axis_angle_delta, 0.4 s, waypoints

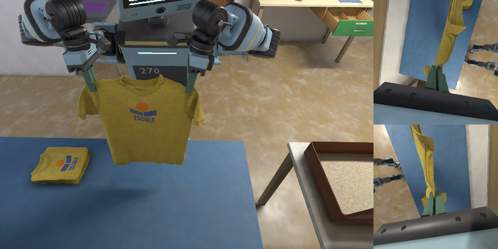R 482 -154 559, 20 7 -98, 98 -1 20, 3. L 485 143 559, 20 -24 -95, -98 0 -21, 2. Base. Camera 1010 144 1000, -65 -1 -76, -2 100 0

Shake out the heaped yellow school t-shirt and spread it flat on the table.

right position: 0.0 0.0 0.0; rotation: 0.84 0.31 -0.45 0.2; gripper: 0.0
left position: 0.0 0.0 0.0; rotation: 0.17 0.53 0.83 0.1; gripper: 0.0
base: -0.1 0.0 0.0
